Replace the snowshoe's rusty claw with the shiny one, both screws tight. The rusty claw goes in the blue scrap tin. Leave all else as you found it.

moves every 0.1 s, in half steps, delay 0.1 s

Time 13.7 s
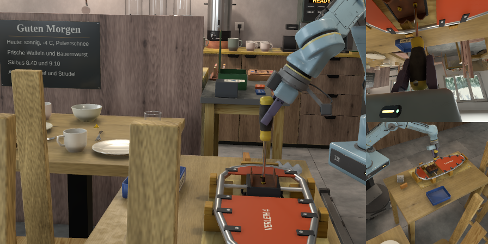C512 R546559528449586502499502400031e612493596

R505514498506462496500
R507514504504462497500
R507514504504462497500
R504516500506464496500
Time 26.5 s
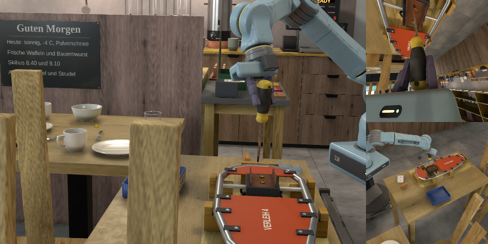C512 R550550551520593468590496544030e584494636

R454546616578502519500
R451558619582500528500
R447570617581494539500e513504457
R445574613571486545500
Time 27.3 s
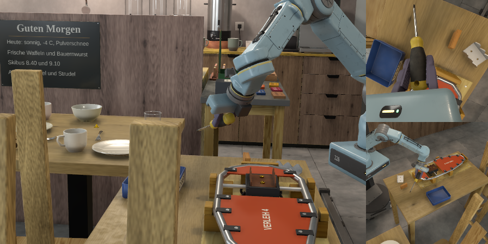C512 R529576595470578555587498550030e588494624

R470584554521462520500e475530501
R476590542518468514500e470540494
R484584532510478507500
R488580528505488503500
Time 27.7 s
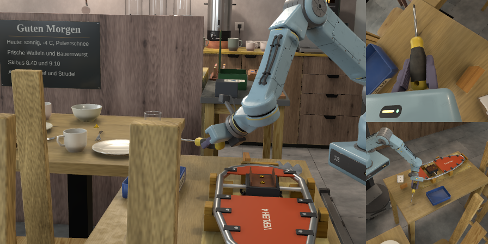C512 R522594608442560555569501572030e583500623

R491564518
R495544509
R500526504
R499518502
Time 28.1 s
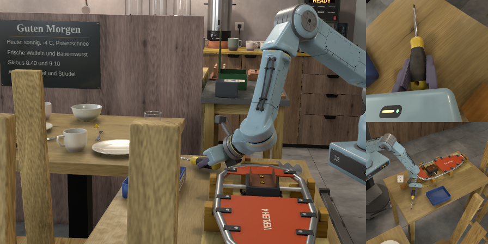C512 R520608613439558553565500576030e577510622

hold
hold
R498502499500500500500
hold
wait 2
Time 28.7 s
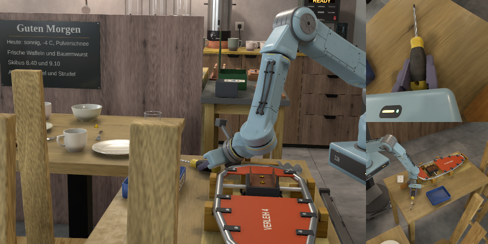C512 R520609613438558553565500576030e577510621

R500500500
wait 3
R500500500500500500520
R500502500
R500506500
R502506501
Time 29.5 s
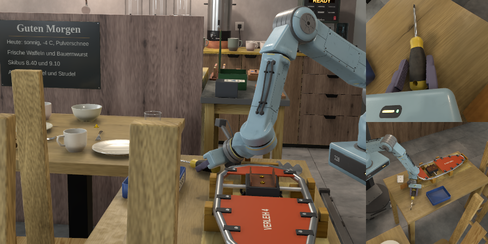C512 R520609613438558553566501576050e577510621

hold
hold
R504506502499500497500
R508482502
R516446504
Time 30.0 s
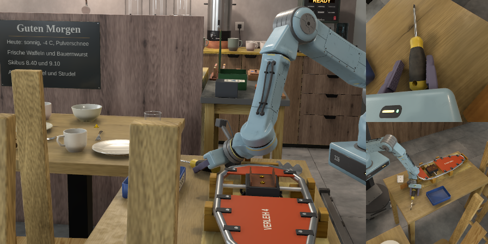C512 R520609613438558553565500576051e578509622

R515434501
R509456500
R503484499
R501494498
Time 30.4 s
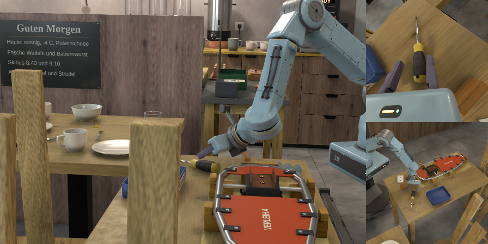C512 R523599613438558553565500576050e583501624

hold
hold
R500500500500500500464
R502490496498506504500
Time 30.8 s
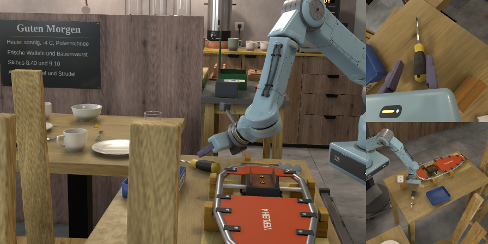C512 R523598613439558553565500576050e583501623

R505478491494516508500
R508462484481538520500
R510454480471558530500e506496492
R512450477468574540500e505502485
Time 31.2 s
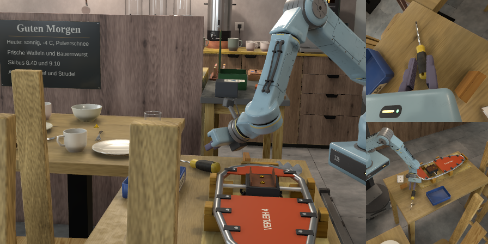C512 R524593611442558558575510565014e584499622

R514454476467582546500e505508478
R517462471467584551500
R517468466468586553500
R519476463473584553500
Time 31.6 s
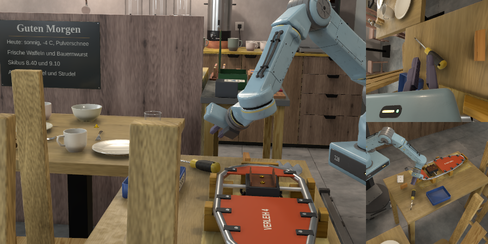C512 R527583606462558572587549506014e585501618

R519482463476582555500
R518488460478582556500e493528474
R517492457479584559500e491530478
R519496458482586558500e493528478
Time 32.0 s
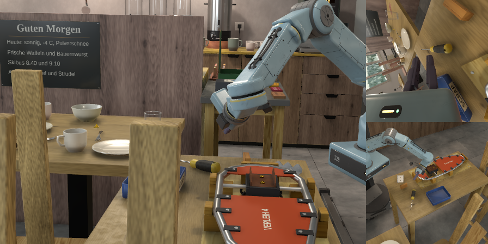C512 R531579597485562577545573449014e585505611

R520498456482586558500e496522482
R517502457484584557500e495520488
R516502456485582555500
R516504455483582554500e504504488
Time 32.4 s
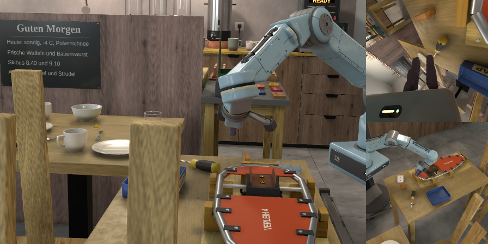C512 R536578588504570571472569433014e584511608

R516502455484582553500e521494477
R516502452483586552500e534488464
R516504447481588551500e546482458
R517502446480588548500e551480457
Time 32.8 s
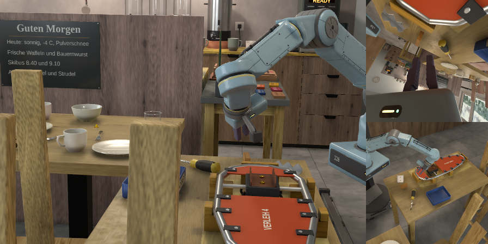C512 R539579577514582555415539464014e588510603

R516502443479588545500e557480455
R514502442476588542500e557480459
R515502440474588538500e549478474
R517504435472586533500
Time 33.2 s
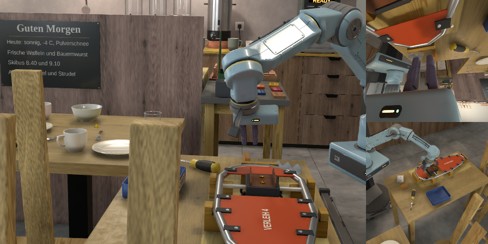C512 R543580564512595529405502532014e603505592

R518506429469586529500
R518514429470576523500
R517526439477556515500
R513532457486532506500
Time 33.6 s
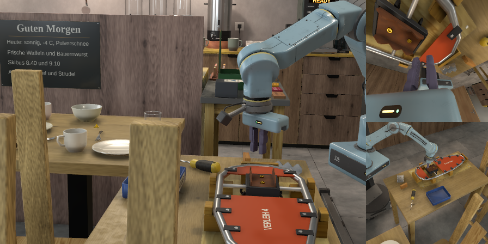C512 R547582549502600504440498580014e610503588

R508528475492514503500
R505518489
hold
hold
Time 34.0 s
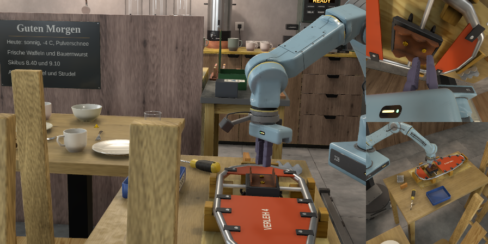C512 R549587544500600499449501586014e611504586

hold
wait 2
R497502501
R497506501
R498510499
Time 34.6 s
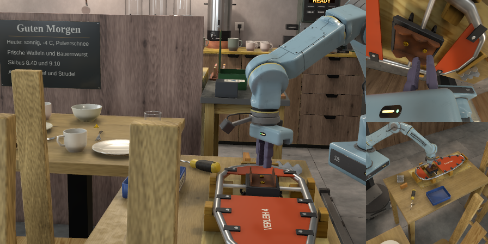C512 R549587544500600499448501586014e611504586

R498510499
R497510501
R497510501
R498510499
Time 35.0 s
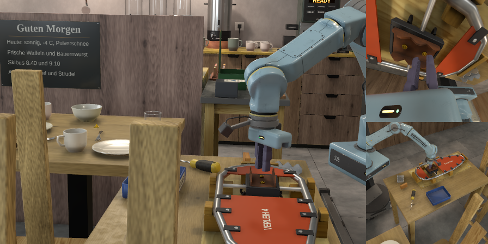C512 R548590544500600499448501586014e610505585

R498510499
R500510500
R500510500
R500510500
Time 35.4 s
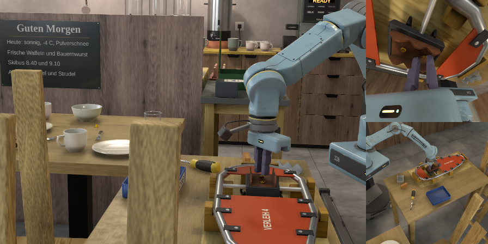C512 R548592544500600499448501586014e610507585

R500512500
R500510500
R500510500
R500500500
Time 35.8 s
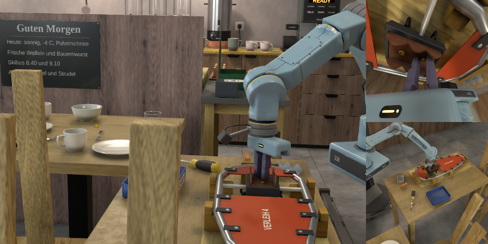C512 R548594544500600499448501586014e610508584

hold
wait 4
R501500498502500501486
R503500495502498501500
R503500495500486500500
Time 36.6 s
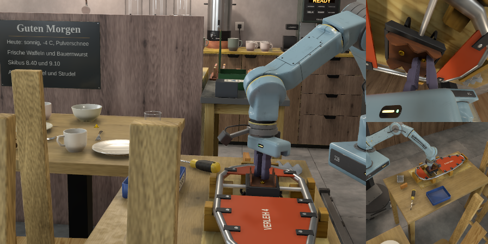C512 R548594544500600500448500586014e610508584

R501500498501468498500
R499500497503434499500
R499500497500404500500
R499500497500390500500
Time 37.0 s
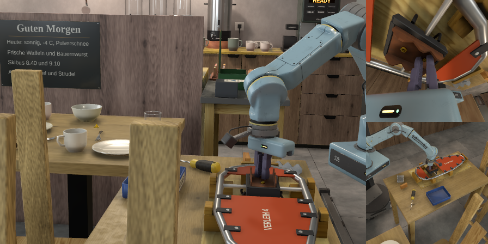C512 R548594543500600501427500569009e608508585

R499500497500390500500
R500500496500390500500
R500500496502388501500
R502500496502390501500
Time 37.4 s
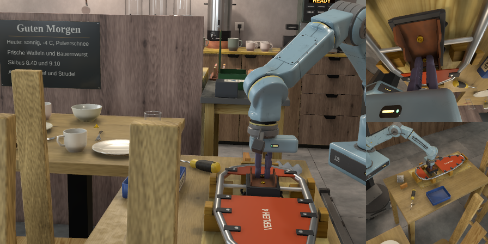C512 R548594542500600500402500482009e602506592

R502500496502390501500
R503502499503388499500
R503502499501388498500
R504502500500388500500
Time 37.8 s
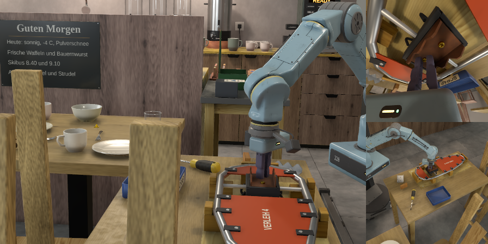C512 R549594541500600500448500414009e597506596

R504502500502388501500e476500526
R504502502502388501500
R504502502500388500500
R504502502500392500500
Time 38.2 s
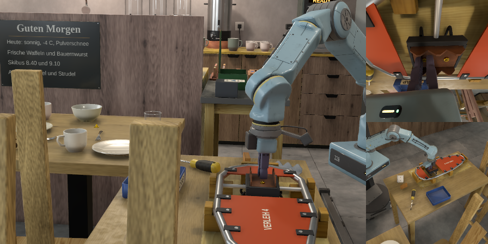C512 R550594542500600500520500402009e593506600

R503502504500390500500
R503502504500392500500
R503502504502392501500
R500502504502394501500
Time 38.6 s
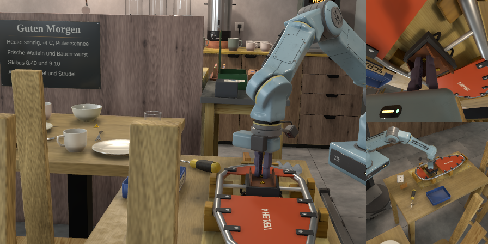C512 R550594542500600500586500449009e589506605

R500502504501396498500
R498502504501396498500
R498502504500394500500
R498502504500394500500
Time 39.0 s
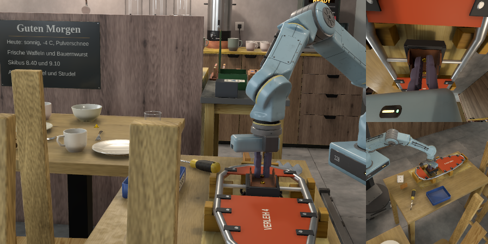C512 R550593543500600501593500536009e584508610

R497502501500398500500
R497502501500400500500e480516517
R497504501501398498500
R496504500501398498500e480520517
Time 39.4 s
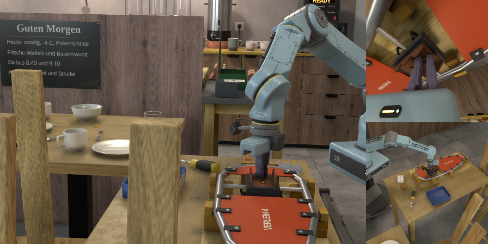C512 R549593544500600500550500586009e582510612

R498504499501400498500e472528519
R498504499501408498500e464540527
R498504499501444498500
hold
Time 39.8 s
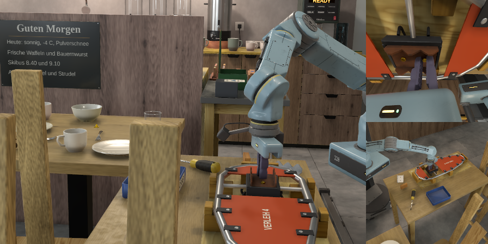C512 R549593544500600500478500598009e576516617

R500504500500498500500
hold
hold
R500504500500502500510
R499504502500508500505
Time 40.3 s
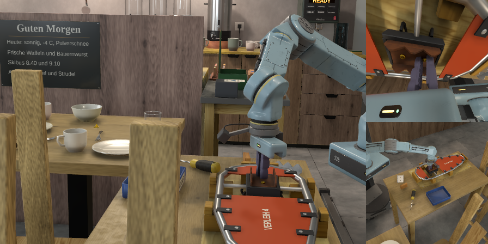C512 R549593544500600500470500595009e575517617

R501504503500544500500e518478487
R504502505500582500500e539458473
R506502501500598500500
R503502499500602500500
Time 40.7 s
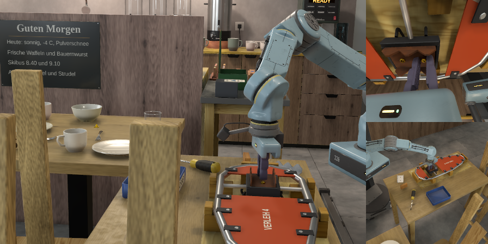C512 R549594544500600500501500600014e579512614

R503502499500604500500
R505500498499604502500
R506500496500604500500
R506500492500606500500
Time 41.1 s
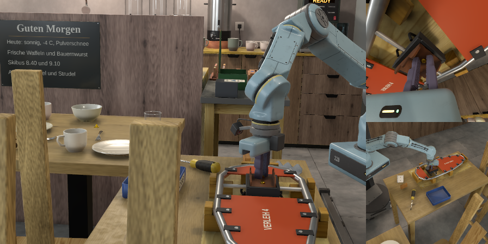C512 R550594544500600500577500564014e584508610

R502500492500606500500
R501500494499608502500
R501500494500606500500
R501500494500608500500
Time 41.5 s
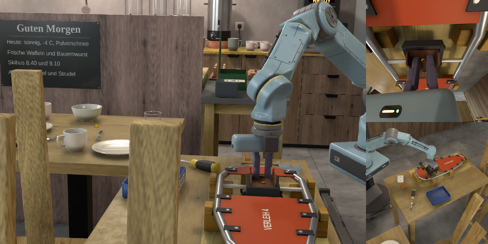C512 R551594543500600500600500499014e588507607

R497500492500608500500
R495500493500610500500
R494500495500610500500
R495500497500610500500
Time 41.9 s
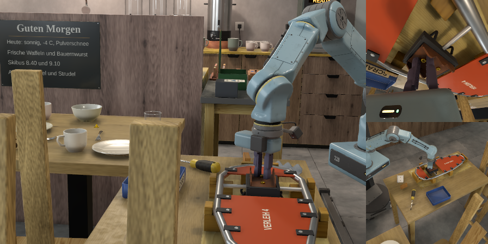C512 R550594541500600500566500425014e592506602

R495500497500610500500
R492500498499612502500
R493500501499610502500
R495500502498610499500
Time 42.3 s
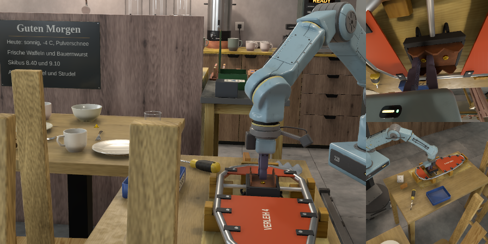C512 R549594541500600500488500401014e597506596

R494500504498612499500
R495500506500612500500e515502483
R497500505500610500500
R497500505498612499500
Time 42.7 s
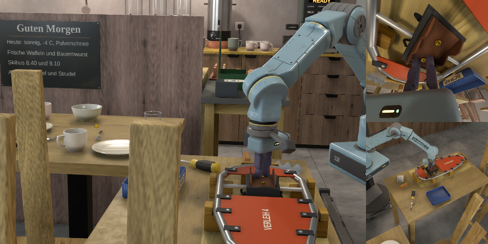C512 R548594542500600500418500442014e601506592

R499500506498610499500
R500500509500612500500
R503500508500612500500
R504500505498612499500
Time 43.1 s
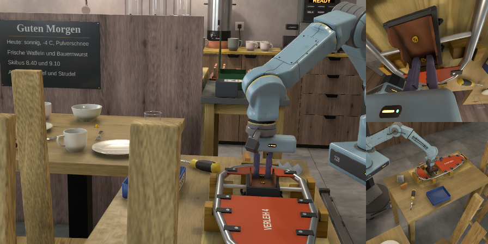C512 R547594543500600500403500523014e606507588

R503500504500602500500
R504500502500570500500
R504500500499542502500
R502500501499518502500
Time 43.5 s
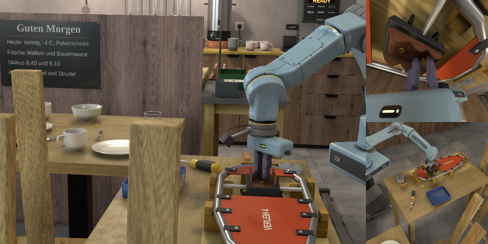C512 R548594544501600500444500583014e612509582

hold
hold
R501500498500500500486
R502500496500498500500
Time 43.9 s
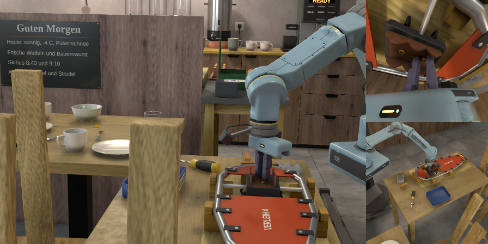C512 R548594544500600500449500586014e612509582

R502500496500484500500
R499500497500466500500
R499500497500434500500
R497500496500406500500
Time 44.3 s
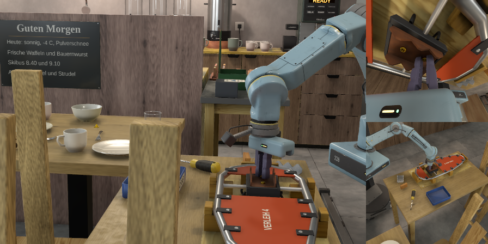C512 R548594543500600500434500575009e611508583

R497500496503390499500
R497500496503390499500
R500500496500388500500
R500500496500390500500
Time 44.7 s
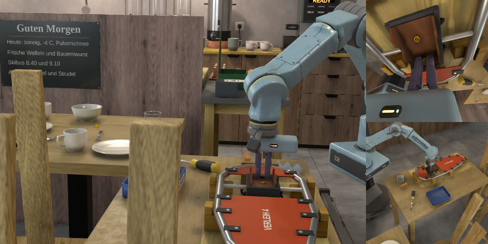C512 R548594542500600500400500503009e606507588

R502500496500388500500e470496527
R502500496502390501500
R502500496502390501500
R504502497502388501500
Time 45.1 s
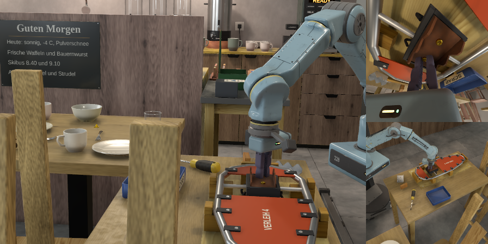C512 R549594542500600500432500427009e600506593

R503502499501388498500
R504502500501386498500
R504502500502390501500
R504502502502390501500
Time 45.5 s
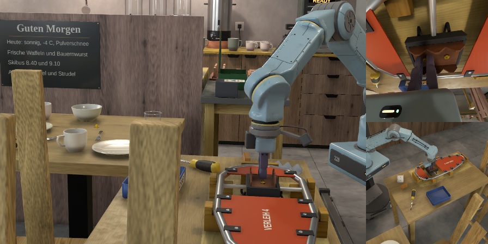C512 R549593541501600500509500400009e596506598

R504502502500388500500
R503502504500390500500
R503502504500388500500
R503502504500390500500
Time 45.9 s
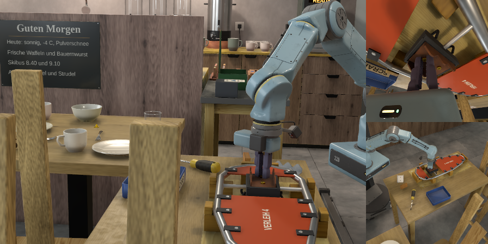C512 R550593542500600500581500441009e592506602

R500502504500392500500
R500502504500394500500
R500502504502392501500
R498502504502394501500e477512519
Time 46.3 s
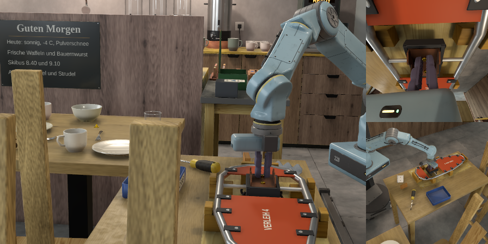C512 R550593543500600500598500518009e587507607

R498502504500396500500
R498502504501398498500
R497504501501398498500
R497504501501398498500
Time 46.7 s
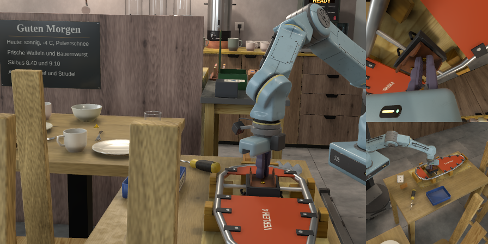C512 R550593543500600501556500583009e583509611

R497504501500400500500
R497504501501398498500e474524520
R498504499501412498500e464536527
R498504499501452498500
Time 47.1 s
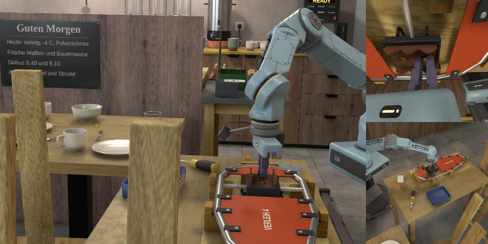C512 R549593543500600501484499599009e579512614

hold
R500504500500498500500
hold
hold
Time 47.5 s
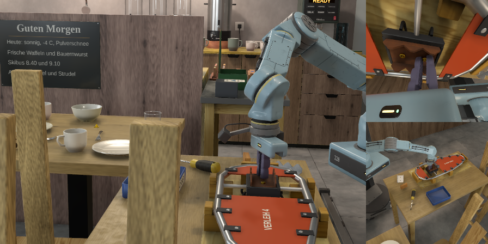C512 R549593543500600500470500595009e576515616

R500504500500502500510
R501504503500508500506
R503504504500544500500e518480487
R504500502500582500500e531468478
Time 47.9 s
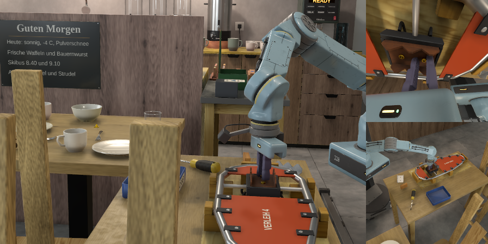C512 R549593544500600500476500597015e576515616

R504500500500600500500
R504500500500602500500
R505500498499602502500
R505500496499602502500
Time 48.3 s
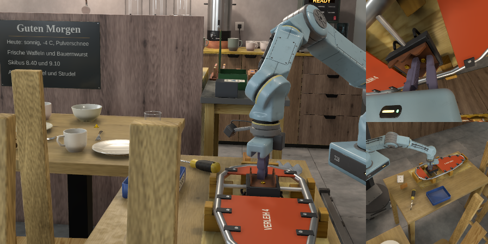C512 R550594544500600500556500583015e583509611

R505500496500602500500
R503498495500602500500
R504498493500606500500
R501500494499608502500
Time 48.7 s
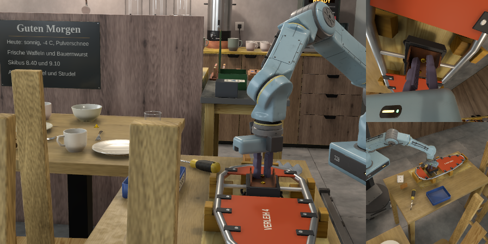C512 R551593543501600500598499519015e587507607

R499500493499608502500
R499500493498608499500
R496500494498610499500
R496500495500610500500e514502482
